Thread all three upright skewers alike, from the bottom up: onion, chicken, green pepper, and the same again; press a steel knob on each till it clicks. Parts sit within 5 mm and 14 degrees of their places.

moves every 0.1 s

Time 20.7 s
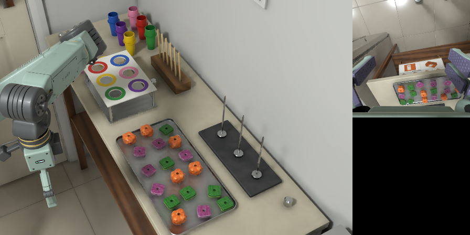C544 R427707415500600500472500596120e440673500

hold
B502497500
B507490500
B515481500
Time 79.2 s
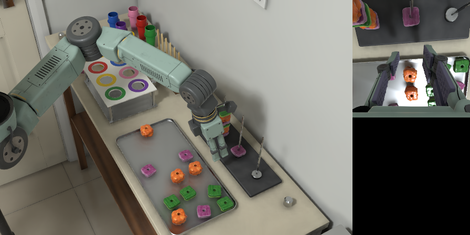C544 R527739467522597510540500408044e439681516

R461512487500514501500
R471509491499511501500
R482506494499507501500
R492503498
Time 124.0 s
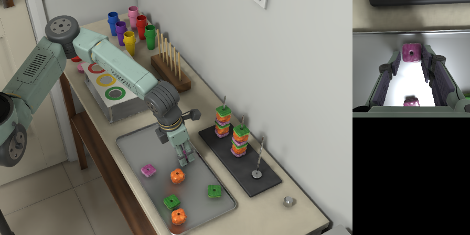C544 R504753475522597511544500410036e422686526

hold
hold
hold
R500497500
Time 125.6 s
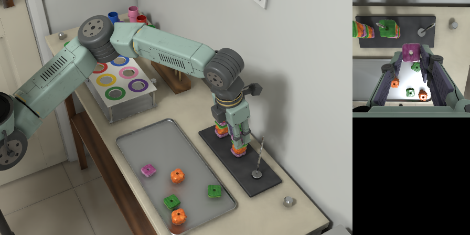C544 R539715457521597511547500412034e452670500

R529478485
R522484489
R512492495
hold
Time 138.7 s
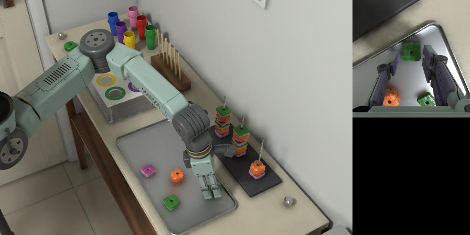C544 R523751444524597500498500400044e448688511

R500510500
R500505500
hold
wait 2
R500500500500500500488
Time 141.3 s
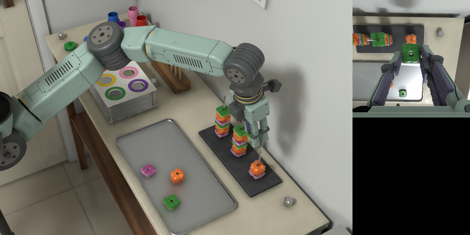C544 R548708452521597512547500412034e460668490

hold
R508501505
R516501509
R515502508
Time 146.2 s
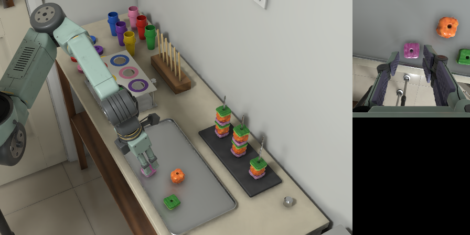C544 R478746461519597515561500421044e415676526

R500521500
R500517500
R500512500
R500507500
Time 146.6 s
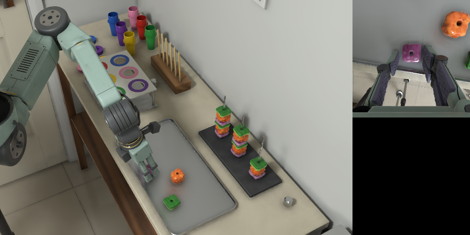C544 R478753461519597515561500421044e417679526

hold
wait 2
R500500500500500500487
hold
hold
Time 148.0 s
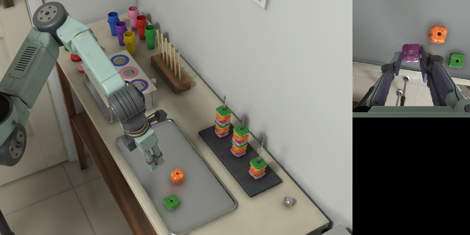C544 R485739460520597514559500420034e419674524

R549475493500503500500
R549476493500503500500
R550476493500503500500
R550477494500503499500e532498480
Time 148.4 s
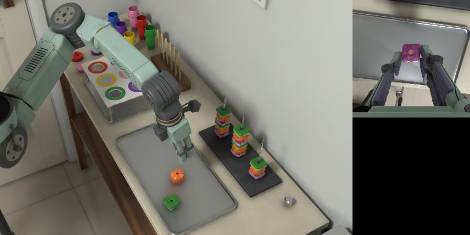C544 R503730457519597513556500417034e433671516

R551477494500503499500
R550477494500504499500
R550476494501504499500
R550477494501503498500
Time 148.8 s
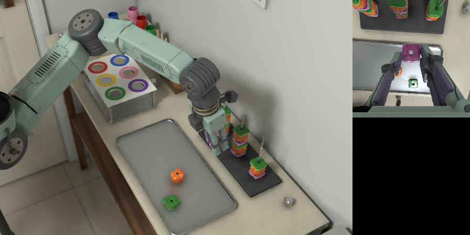C544 R527718454519597512551500414034e447669505

R550477494500503498500
R545479494500503499500
R536483496
R523489498501501499500
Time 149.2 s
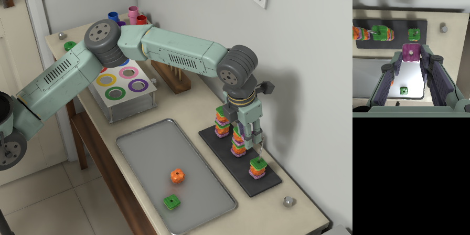C544 R546709452520597511548500412034e458669492

hold
hold
R500501500
R500500500500500499500
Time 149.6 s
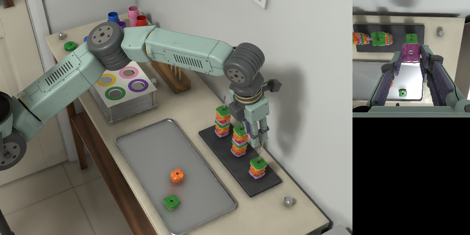C544 R548708452521597512548500412034e460668490

R500500500
hold
R505500502
R513501507
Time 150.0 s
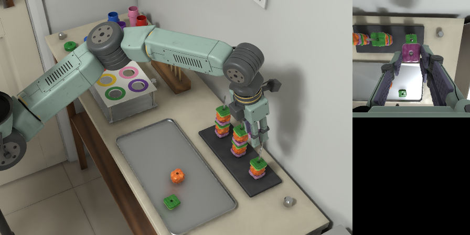C544 R549708452521597511548500412034e460668490

R515501509
R511502506
R506502503
R503504501
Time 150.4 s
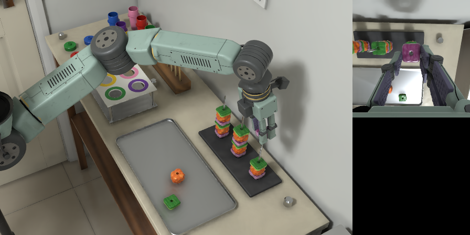C544 R554709455521597511548500412034e462670487

R501506500
R500509500
R499514500
R500522500
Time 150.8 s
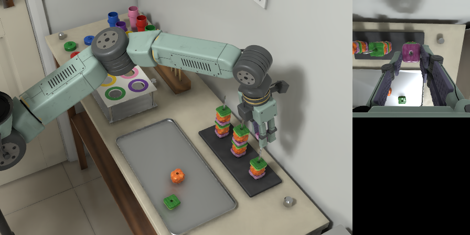C544 R554713455521597511548500412034e462672488

R500532501
R500540501
R500542501
R500536500
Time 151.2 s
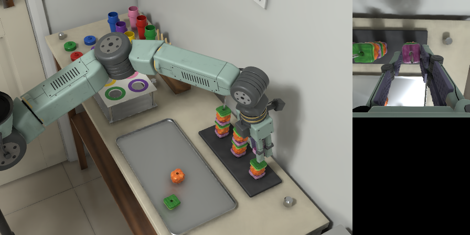C544 R554729455521597511548500412034e462678492

R500525500
R500514500
R500505500
hold
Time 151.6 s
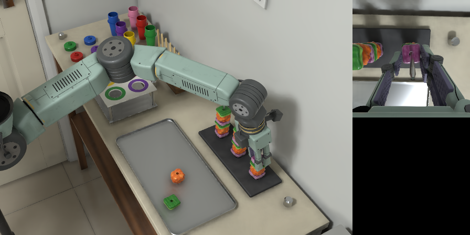C544 R554736455521597511548500412034e463681493

hold
hold
R499500500500500500510
hold
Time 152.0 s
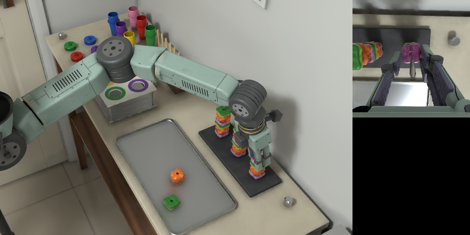C544 R554736455521597511548500412034e463681493

hold
hold
hold
hold
R494496497
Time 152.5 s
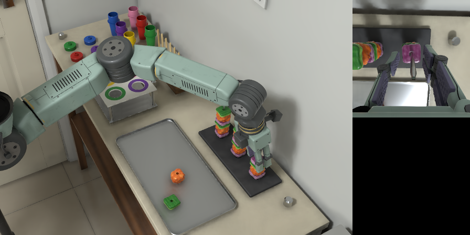C544 R554736455521597511548500412044e463681493

R482489492
R468489492
R457499495500501500500
R451509500e474499529
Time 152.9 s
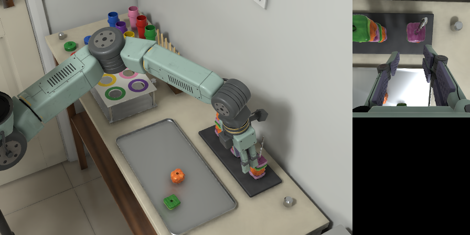C544 R542733452522597512547500412044e456678500

R449512503e472501529
R449512504e472501527
R448512503500501501500
R448513503
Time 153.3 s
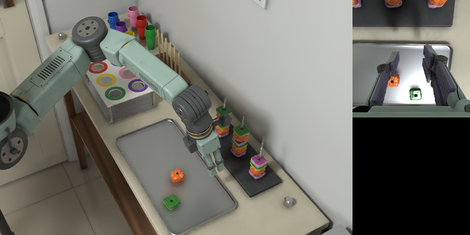C544 R520738453523597512546500411044e444678512

R449513504
R455511504499500502500
R464509503
R477506502
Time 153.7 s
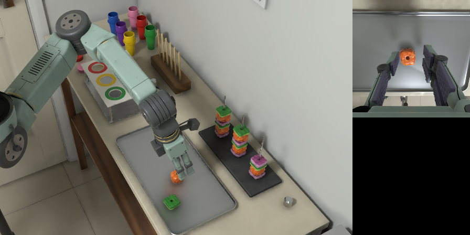C544 R501742455522597511546500411044e432678519

R490503500
hold
hold
R500500500
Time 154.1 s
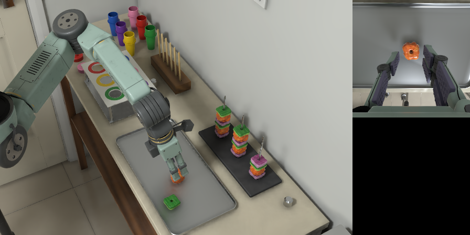C544 R499743455521597511546500411044e431678520

R500504500500498500500
R500512500500495500500
R500517500500494500500
R500517500500496500500
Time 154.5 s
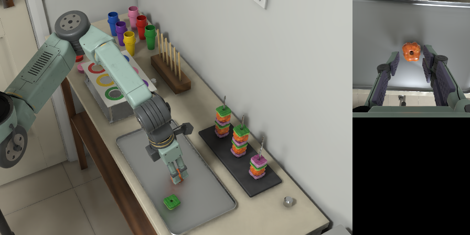C544 R499747455521597512551500414044e432679520

R500513500
R500508500
R500504500
hold
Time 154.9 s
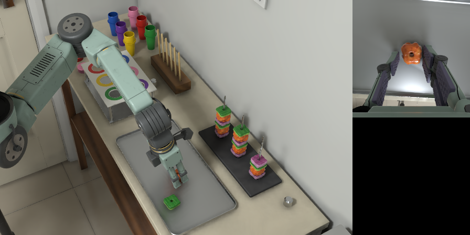C544 R499751455520597512552500415044e433681520

hold
hold
R500500500500500500487
hold
hold
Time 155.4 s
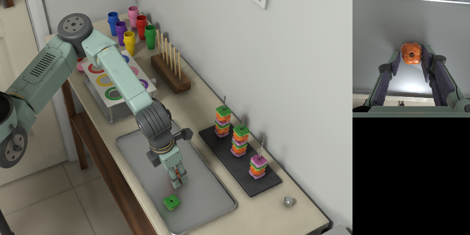C544 R499752454520597512552500415037e433681520

hold
hold
hold
R501490500
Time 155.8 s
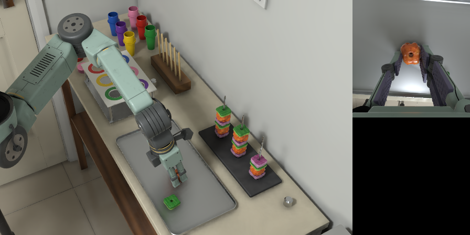C544 R499751454520597512552500415034e433681520

R503473500
R511462500
R524461499500501500500
R536465498
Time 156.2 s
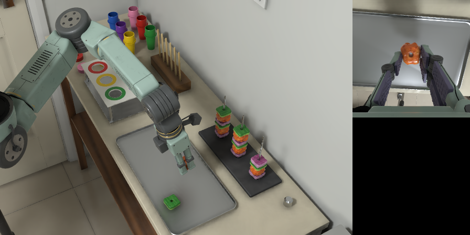C544 R506736454521597512551500414034e434675517

R542469497500501500500
R542471497501501500500
R542471497501502499500
R542471497
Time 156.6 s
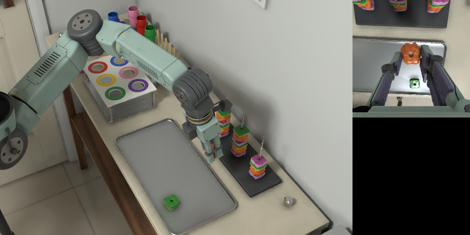C544 R524723453520597512550500413034e444671509

R544471498500501499500
R543472498500501499500
R543472498500502499500
R538475498
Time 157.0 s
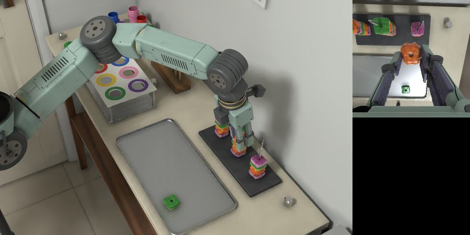C544 R542711452520597511548500412034e454669497

R530480498
R519488499
R508495500
hold
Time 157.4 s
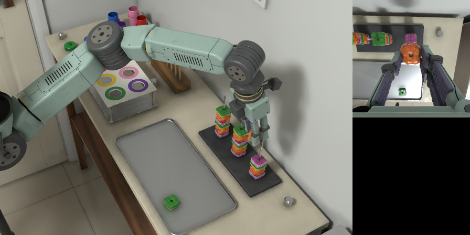C544 R548707452521597511548500412034e460668489

hold
hold
R509500505
R516500509
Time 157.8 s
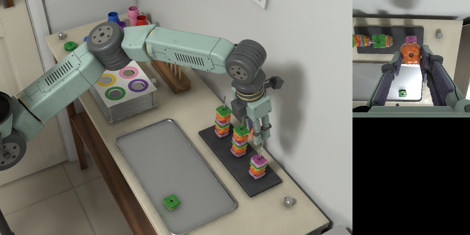C544 R551707453521597511548500412034e460668489

R515502508
R509503504501501499500
R504503502
R501504501
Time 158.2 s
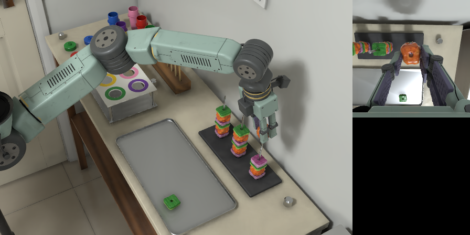C544 R554708455522597512547500412034e462669487

R500507500
R500511500
R500517500
R500523501
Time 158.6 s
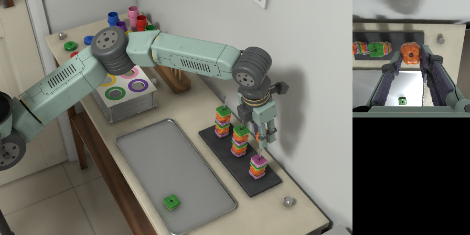C544 R554714455522597512547500412034e462671488

R500531501
R500537501
R500534501
R500527501
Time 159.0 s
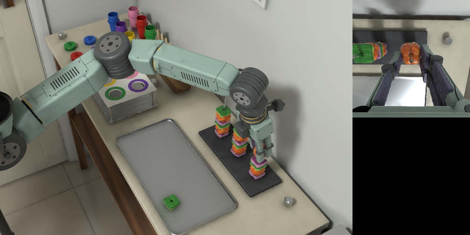C544 R554728455522597512547500412033e462677492

R500517501
R500509501
hold
hold
hold
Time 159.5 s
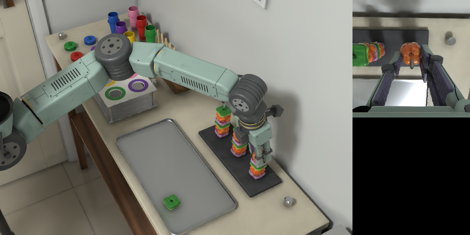C544 R554731455522597512547500412033e462679493

R500500501500500501511
hold
hold
hold
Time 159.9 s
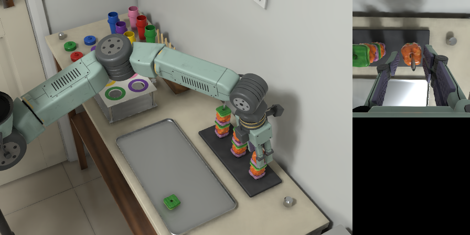C544 R554732455521597512547500412045e462679492

R494495496e498499502
R484488490e493494506
R471488486500499500500e488491512
R461496483
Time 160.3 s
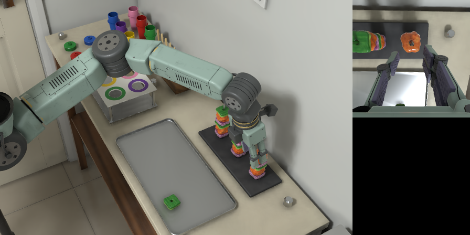C544 R549728452522597512547500412045e460677495

R456505483500499500500
R454512483500498501500
R453515484499497501500
R454516486
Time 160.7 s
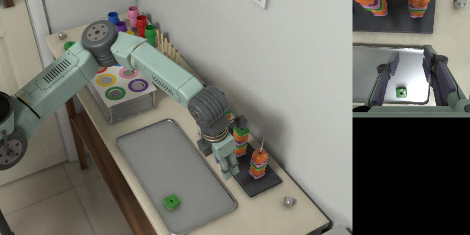C544 R528732444522597512550500413045e453675502

R453516486500498501500
R453516485500498501500
R454516485499498501500
R454516486499497501500
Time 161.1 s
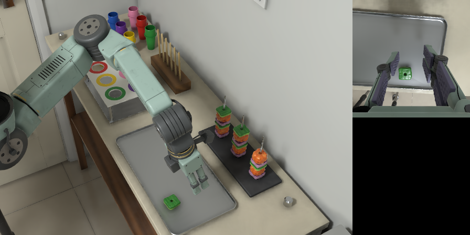C544 R508738438522597513552500415045e447674507

R459514488
R468511490500499502500
R480507493500499502500
R492503497
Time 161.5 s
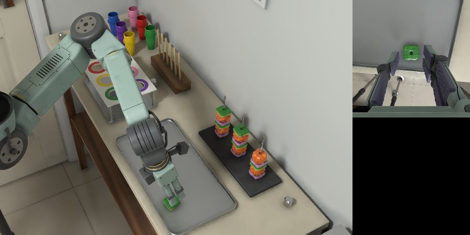C544 R495743434521597514554500416045e446673508

hold
hold
R500510500500499500500
R500519499500498500500
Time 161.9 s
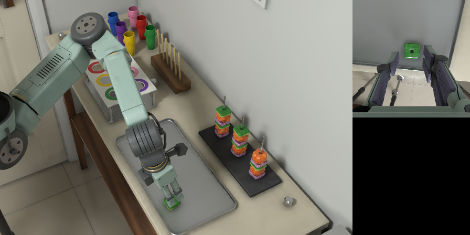C544 R494745434520597514555500417045e446673508

R500521499500498500500
R500517500e504511501
R500512500
R500507500
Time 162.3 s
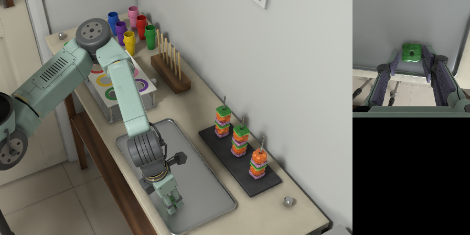C544 R494752434520597514557500418045e448678508

R500503500
hold
hold
R500500500500500500487
hold
